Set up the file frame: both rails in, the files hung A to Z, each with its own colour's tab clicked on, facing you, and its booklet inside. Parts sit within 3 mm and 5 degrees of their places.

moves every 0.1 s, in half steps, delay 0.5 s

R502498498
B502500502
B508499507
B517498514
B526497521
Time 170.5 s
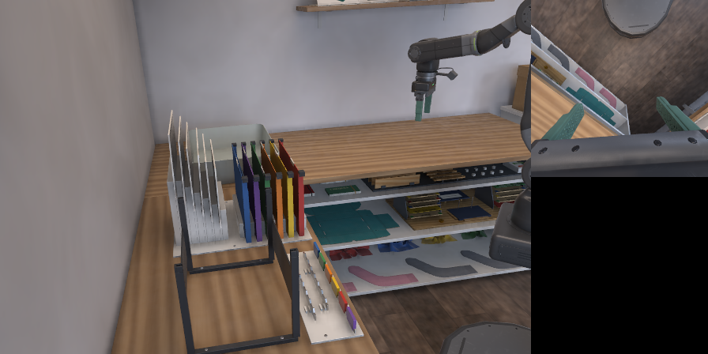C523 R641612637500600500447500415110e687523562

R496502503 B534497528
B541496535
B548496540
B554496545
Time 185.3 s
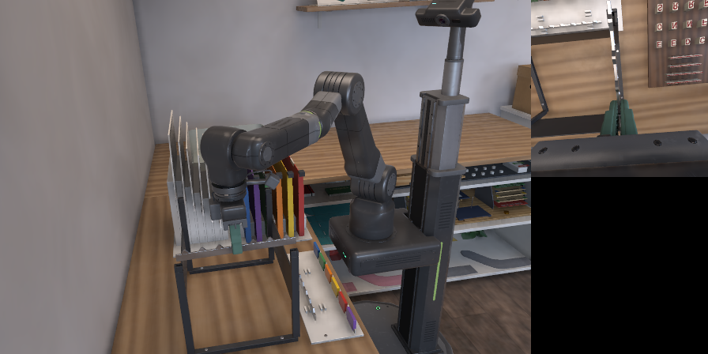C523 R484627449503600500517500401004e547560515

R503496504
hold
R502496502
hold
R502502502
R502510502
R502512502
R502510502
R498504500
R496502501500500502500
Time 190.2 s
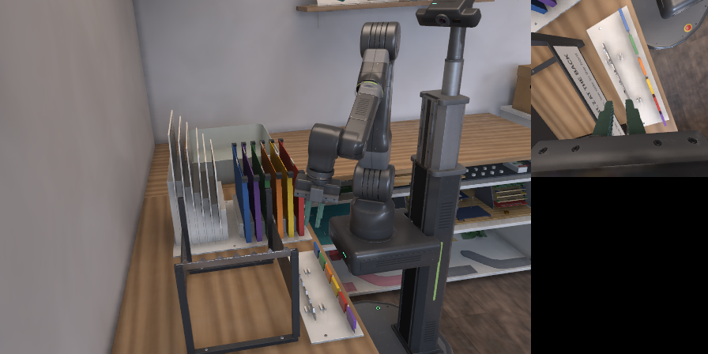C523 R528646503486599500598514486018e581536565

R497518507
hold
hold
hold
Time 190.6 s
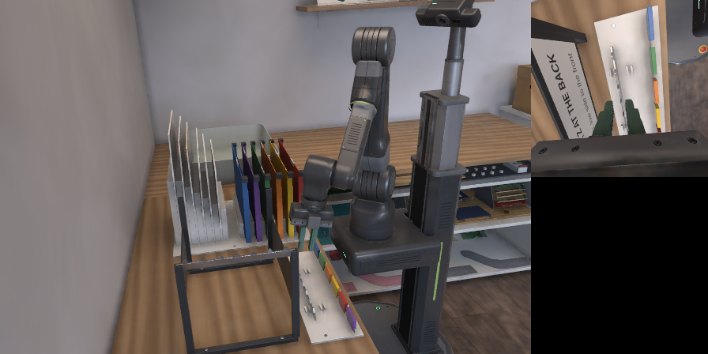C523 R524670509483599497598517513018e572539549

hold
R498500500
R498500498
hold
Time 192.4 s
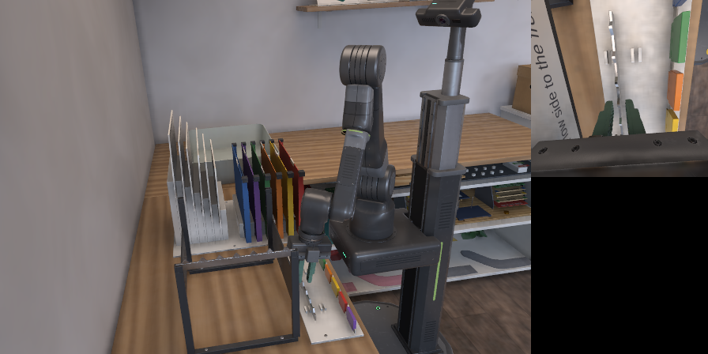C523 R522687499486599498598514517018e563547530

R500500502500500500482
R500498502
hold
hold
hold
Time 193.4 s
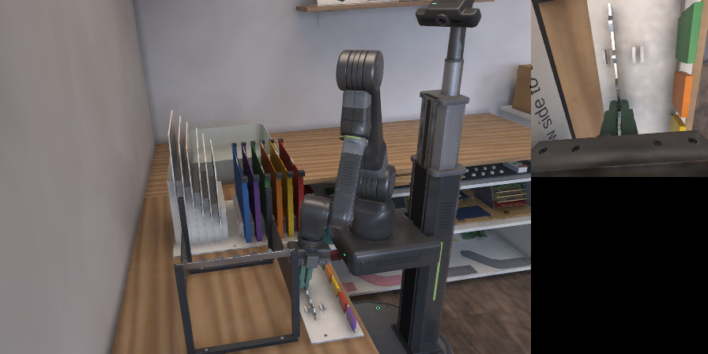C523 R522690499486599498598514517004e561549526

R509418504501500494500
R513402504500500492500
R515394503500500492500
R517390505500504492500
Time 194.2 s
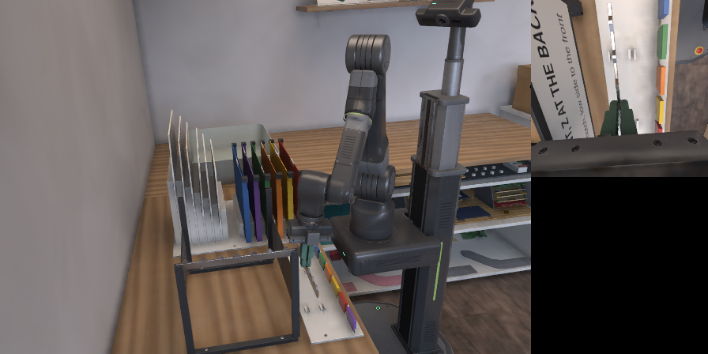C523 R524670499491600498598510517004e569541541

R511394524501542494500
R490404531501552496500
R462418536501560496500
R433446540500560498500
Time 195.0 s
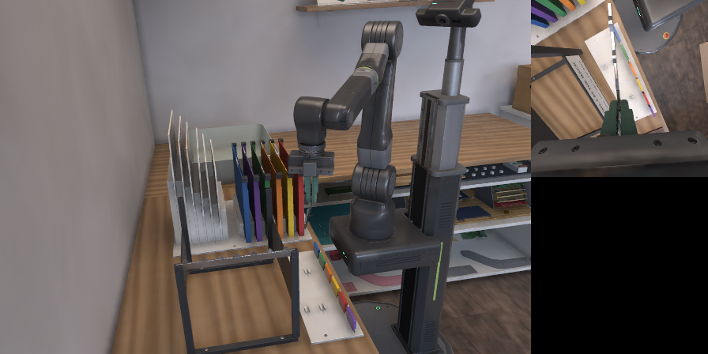C523 R527626507500600500597500474004e584536572

R396500541502554502500
R396500541502554502500
R398500541502554500500
R402504538502552500500
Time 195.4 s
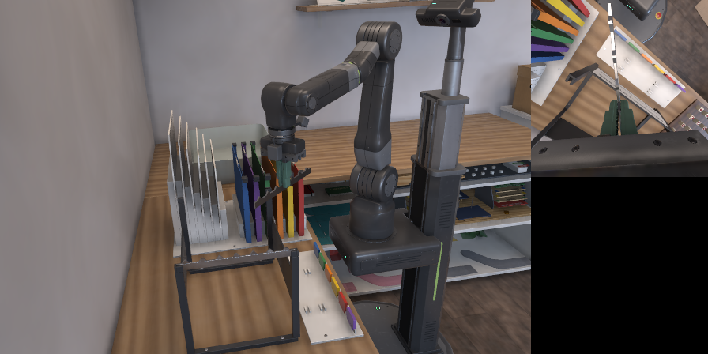C523 R509620515502600500577499436004e581536568

R411508534500546502500
R440520524500532502500
R470530514500516502500
R491522504
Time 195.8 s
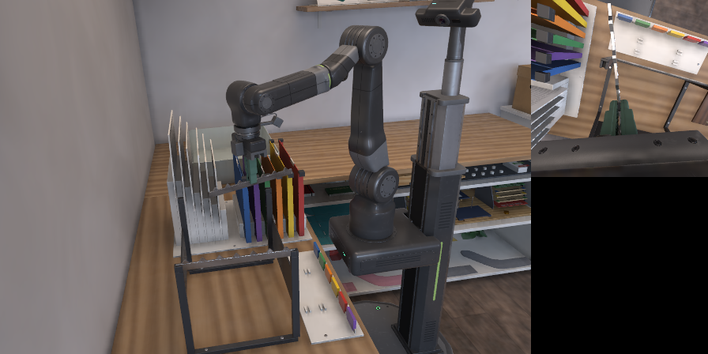C523 R484620525503600500541499409004e565538559

R500506502500502500500
hold
hold
hold
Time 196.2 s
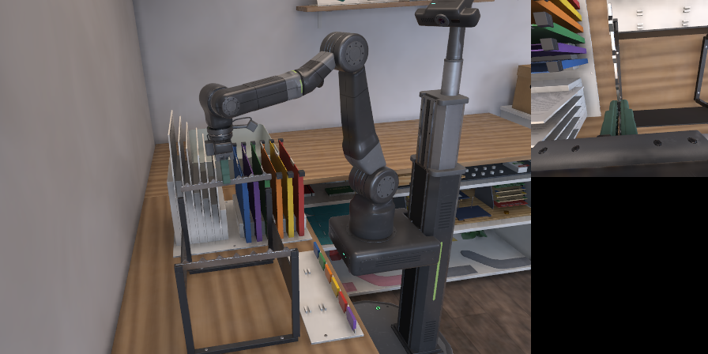C523 R471623530503600500518500402004e556541556

hold
hold
R504498501
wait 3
R500504500
R500508498
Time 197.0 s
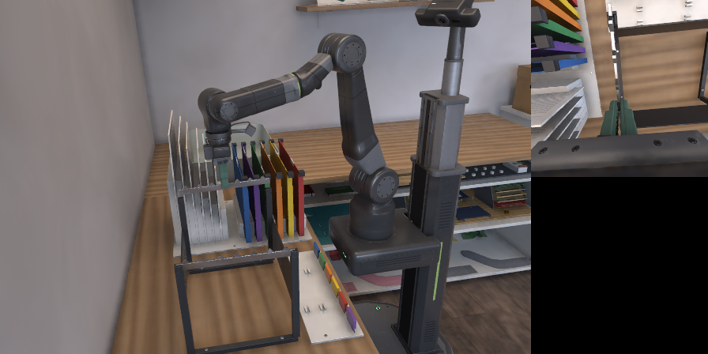C523 R470625530503600500517500401004e554542556

R500512500
R500510500
R498506500
R496502501
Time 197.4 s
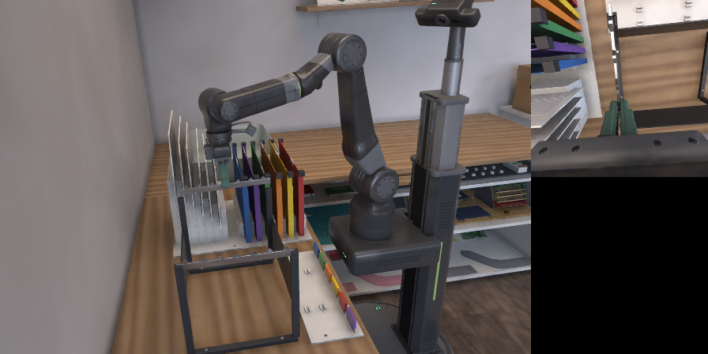C523 R470625530503600500517500401004e554541556

R498504500499498504500
R500508500499498506500
R500514500
R500516500
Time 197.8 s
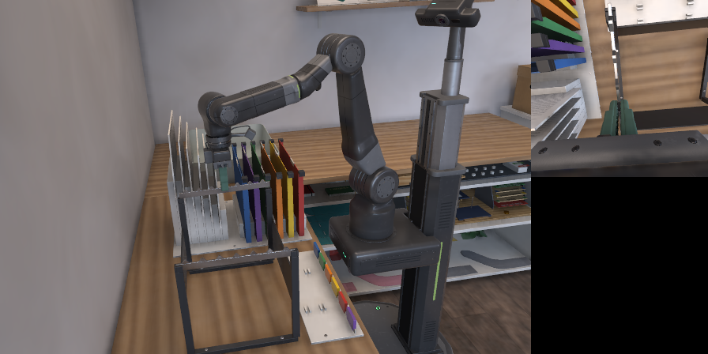C523 R470628529503600500517500401004e553542555

R500510500
R498504500
hold
hold
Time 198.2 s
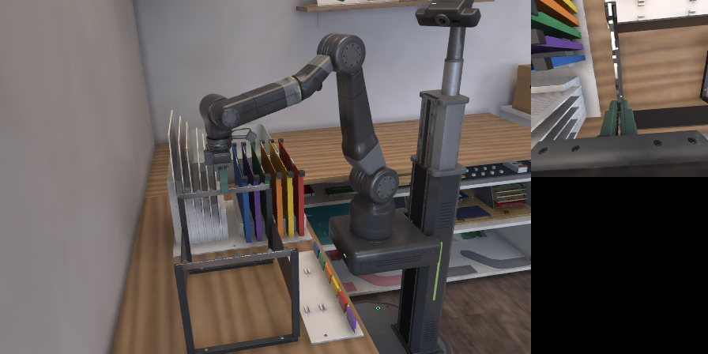C523 R469630529500600500518500402004e553542555

R498502500500500500514
hold
hold
hold
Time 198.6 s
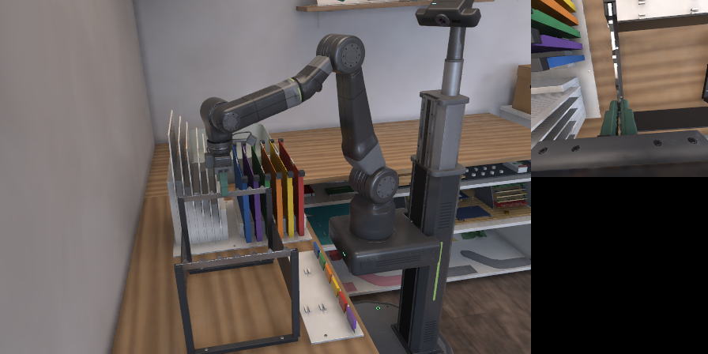C523 R469632529500600500518500402004e553542555

R502496502
R504484501
R502472502
R502478502
hold
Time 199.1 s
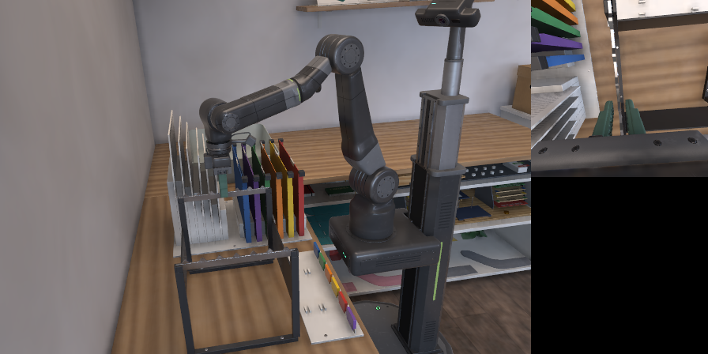C523 R469632529500600500518500402018e552542555

R502498500
hold
hold
R502492502e502492502
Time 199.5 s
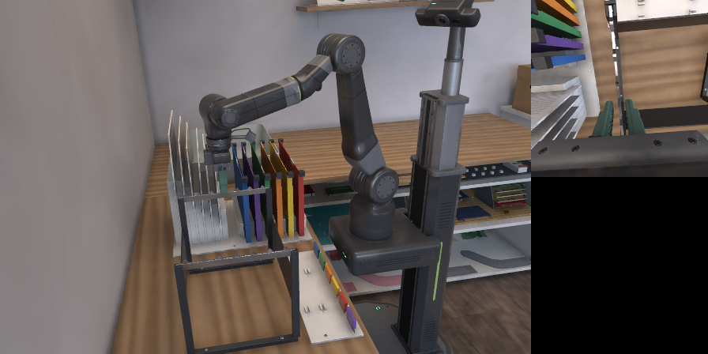C523 R469628529500600500518500402018e553542555

R502480502e502480502
R502466502e500466500
R502454502e500458502
R502446502e502456502
R502450502e502458502
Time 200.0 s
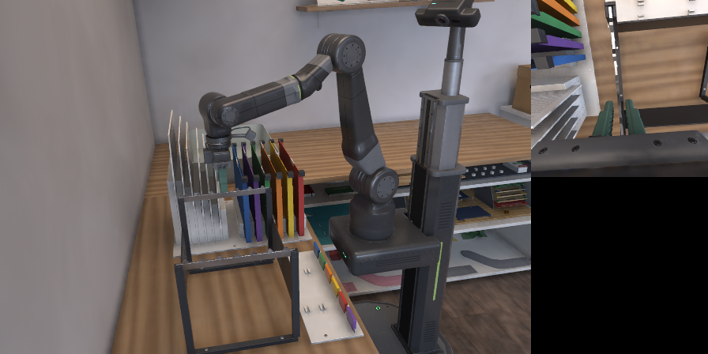C523 R469628529500600500518500402018e553541555

R500456502e500458500
R500456500e500458500
R500458500e500458500
R502458502e500458500
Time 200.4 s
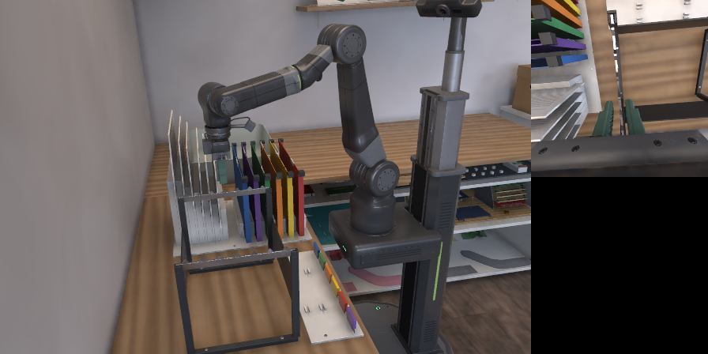C523 R469620529500600500518500402018e554536555

R502458502e500458500
R502456502e502458502
R502458500e500458500
R502458502e500456500
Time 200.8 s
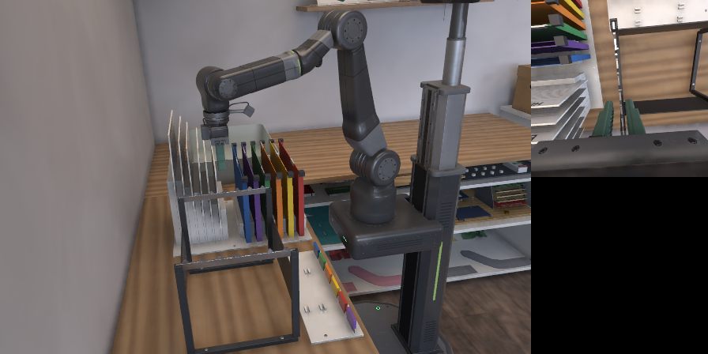C523 R469609529500600500518500402018e554524555

R502456502e500456500
R502458502e500458500
R502468502e498460498
R502482502e498470498
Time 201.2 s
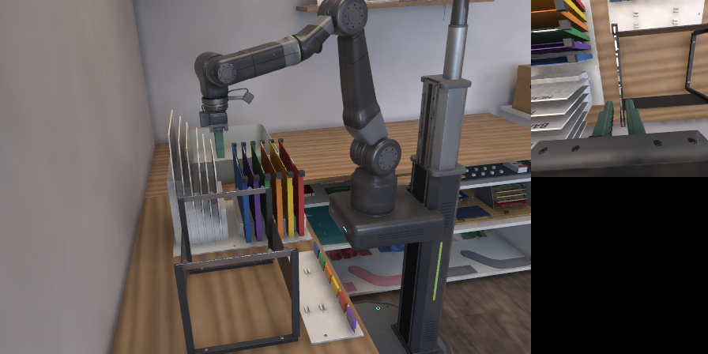C523 R469601529500600500518500402018e554518555

hold
hold
hold
R500496500
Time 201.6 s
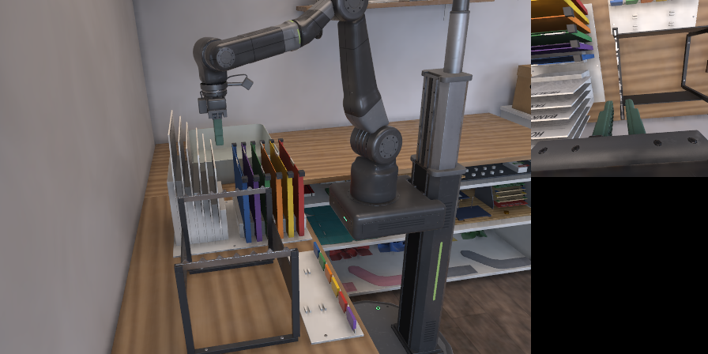C523 R469592529500600500518500402018e554506555

hold
R508496509500508500540
R519492525500524500540
R531488545500542500540
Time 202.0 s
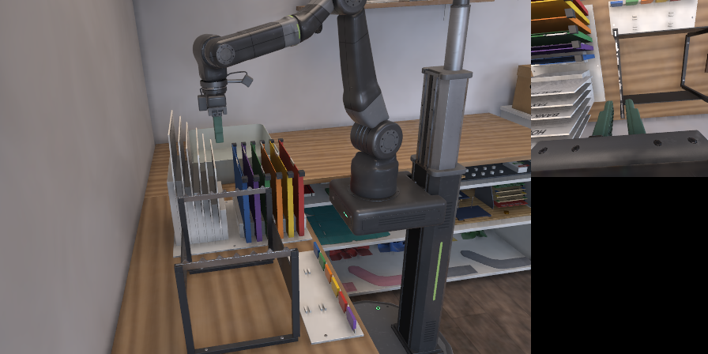C523 R469592529500600500518500402018e553505555

R541486563500556500540
R547484570500564500540
R549482574500568500540
R549482572500570500540
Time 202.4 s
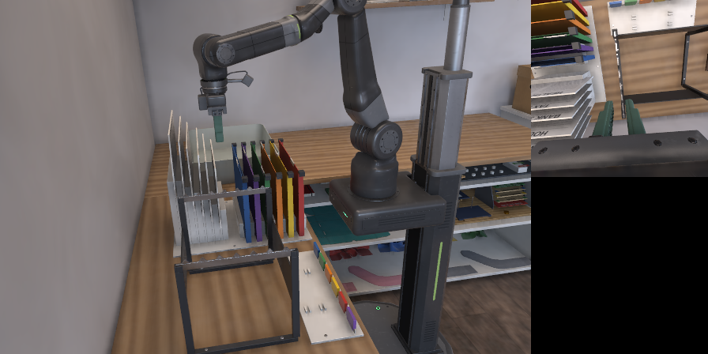C523 R470591531500600500510500401018e555504556

R549482572500570500522
R547484572500568500500
R547484572500568500500
R549484572502568500500
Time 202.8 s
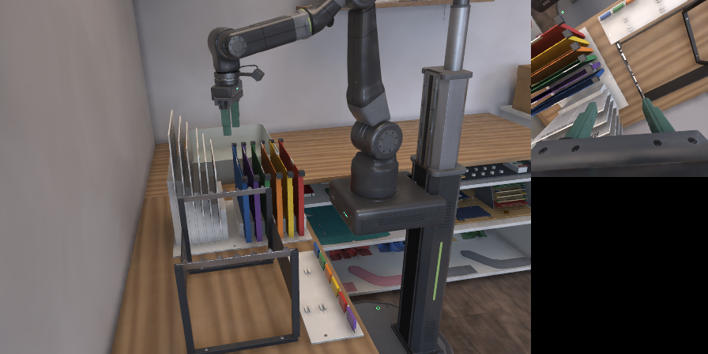C523 R479588545500600500466500406088e565501564

R549484572502568500500
R544484567500564500500
R536488556500554500500
R526492538502536498500
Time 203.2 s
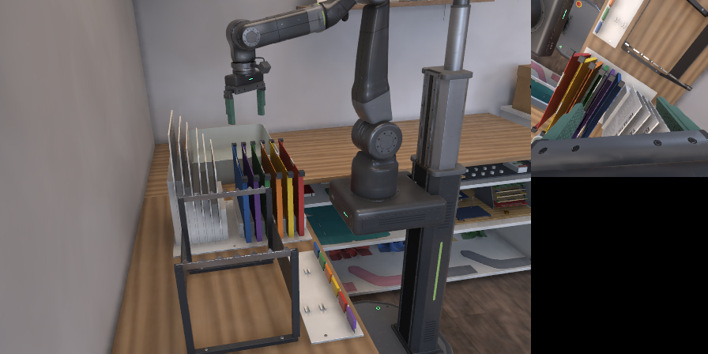C523 R488585559500600499428499430110e575500568

R511496516502516498500
R503498504
hold
hold
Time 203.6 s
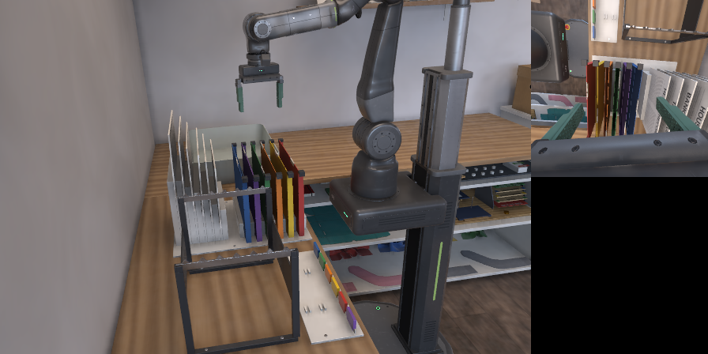C523 R498582575499600499403499476110e588499572

hold
hold
R498500498
hold
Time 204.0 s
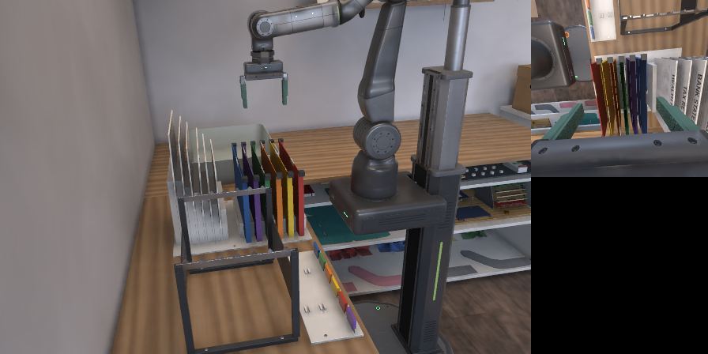C523 R500581577500600500402500483110e589499572

hold
R500500500
hold
R500502500500500500460
R498518502500500500460
R495538505500500500460
R491564508500500500460
R490586510500500500460
R488598511500500500460
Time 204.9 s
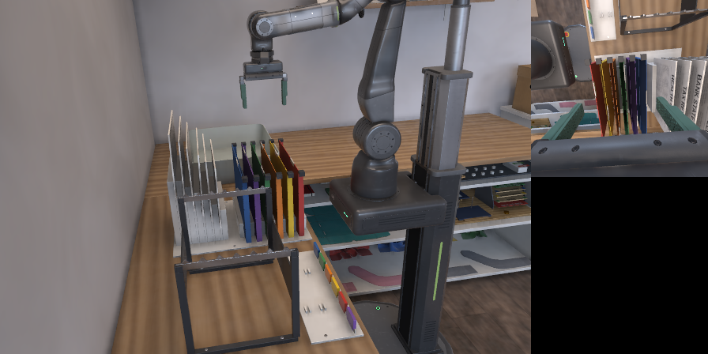C523 R499581577500600500402500482110e589499572

R488602513500500502460
R488600513500500502460
R490596512500500500481
R491578508
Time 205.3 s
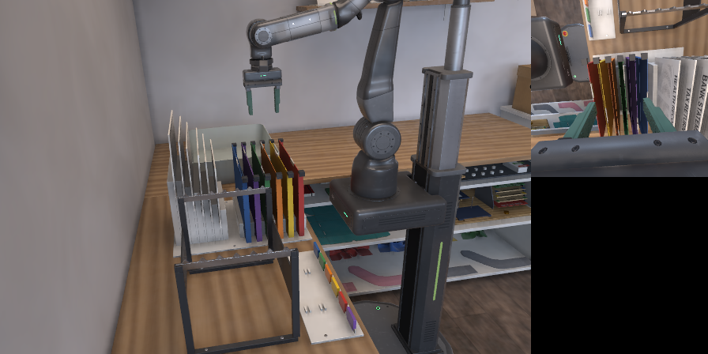C523 R498592578500600500402500482070e582499571

R493556507
R497528505
hold
hold
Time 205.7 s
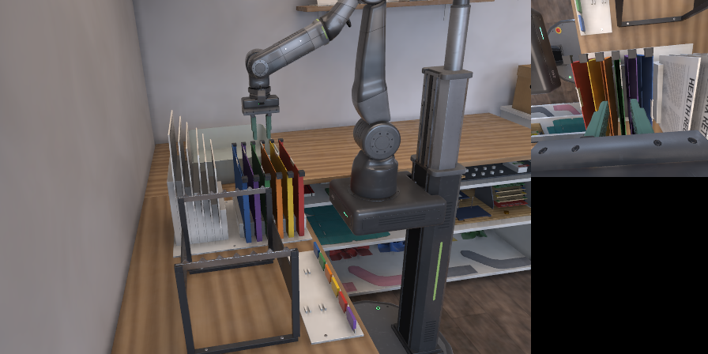C523 R496611580500600500402500483024e571500570

hold
hold
hold
R497504517
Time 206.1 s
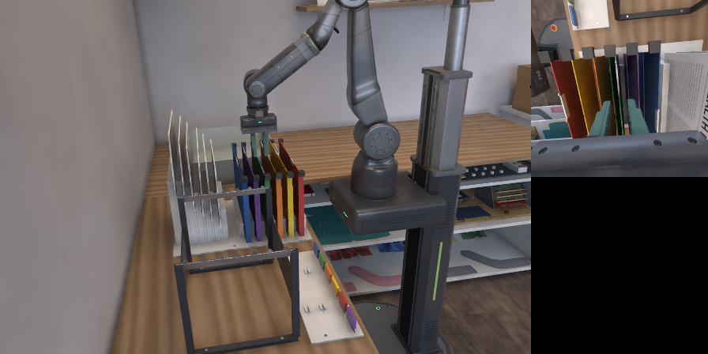C523 R494623582500600500402500483024e560502570

R495508538
R490514563
R487518580
R487528578
R491540565
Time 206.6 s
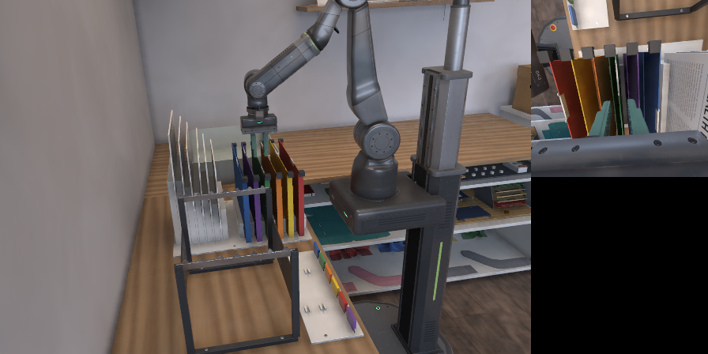C523 R494623582500600500402500483024e561502570

R495552538
R499558515
R500552502
R502538498
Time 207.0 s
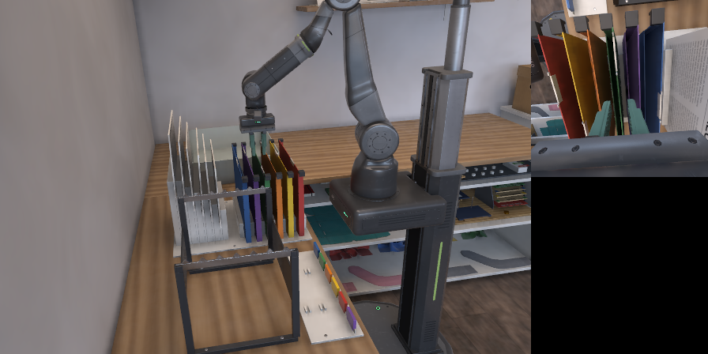C523 R491627596500600499402500483024e552504575

R502518498
R502504498
hold
hold
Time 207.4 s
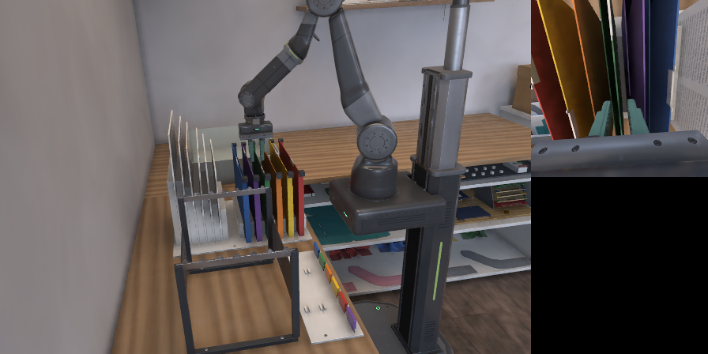C523 R490637603500600499402500483024e544507578

hold
hold
R504498499
hold
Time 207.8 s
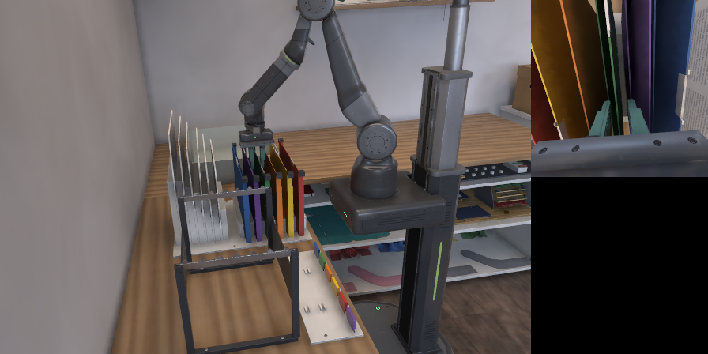C523 R490642603500600500402500483024e540509579

hold
hold
R500500500500500502476
hold
R502498500
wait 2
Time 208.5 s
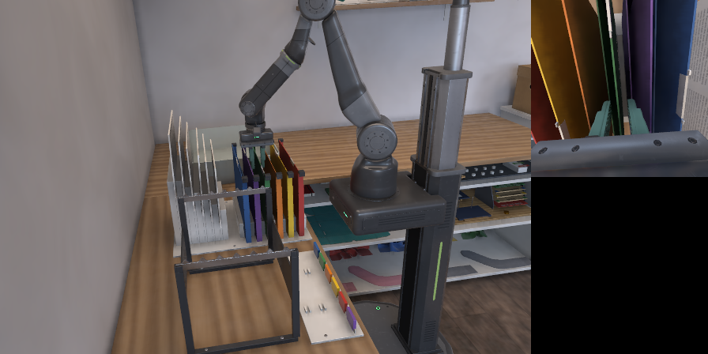C523 R490642603500600500402500483024e540509578

hold
R502488500
R502468500
R502438500
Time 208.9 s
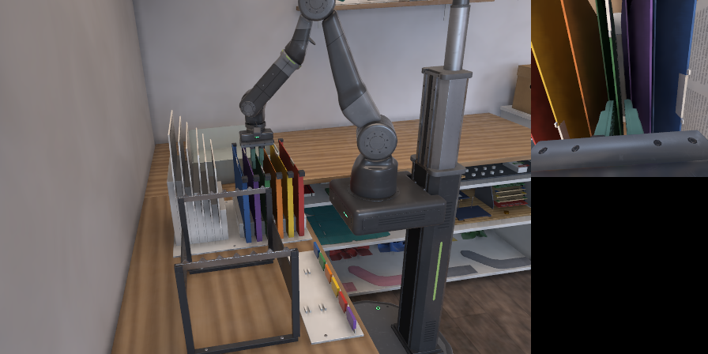C523 R490642603499600500402499483004e540509579

R502410498
R502394498
R502388500
R502388500
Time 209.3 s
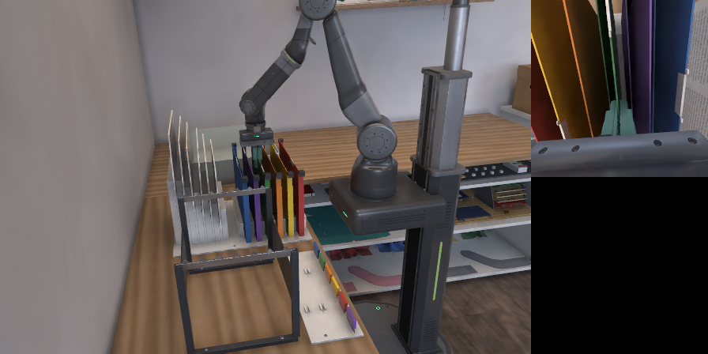C523 R490640603500600500402500483001e541508578

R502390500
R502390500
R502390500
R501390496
